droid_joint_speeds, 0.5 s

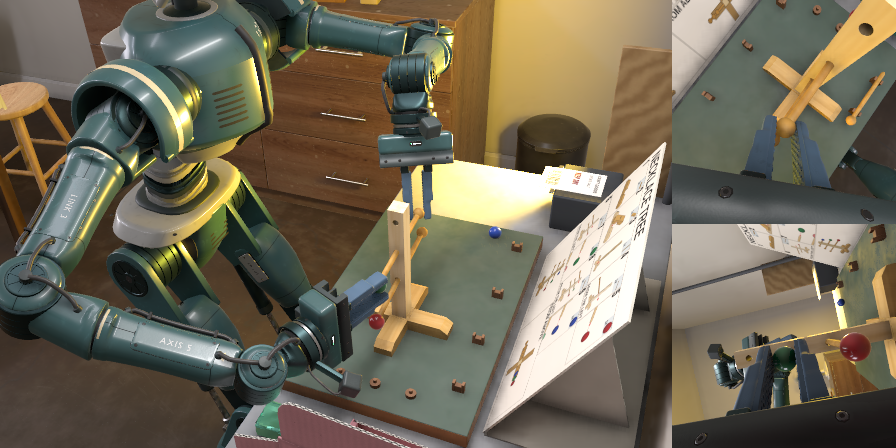R joints 32 75 -54 95 3 53 -25, 466 -263 173, 39 92 5, 0 5 -100, 21. L joints 81 13 -73 96 -105 81 14, 462 -83 186, 20 -39 -90, -91 -41 -2, 16. Torso joints 384. Base. Camera 778 -987 853, -37 72 -58, 91 41 -6

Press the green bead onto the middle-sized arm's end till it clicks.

[0.00, -0.03, 0.00, 0.06, -0.01, -0.08, 0.00, 1.00, 0.00, -0.04, -0.01, -0.04, -0.01, -0.01, 0.00, 1.00, 0.000, 0.000, 0.000, 0.000]
